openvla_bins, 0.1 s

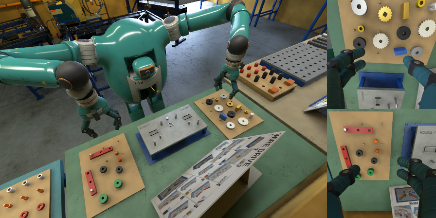R -209 73 549, 7 67 74, 86 -42 29, 62, tips 0 -45 146, 12 34 147, -12 34 147. L 304 -89 748, 7 67 74, 46 64 -62, 64, tips 0 46 146, 12 -35 147, -12 -35 147. Base. Camera 650, -7 -67 -74

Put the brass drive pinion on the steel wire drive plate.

120 144 131 128 127 127 92 128 131 128 128 128 128 128 128 128 139 132 138 126 107 105 106 128 126 128 128 130 128 128 130 128 128 128 128
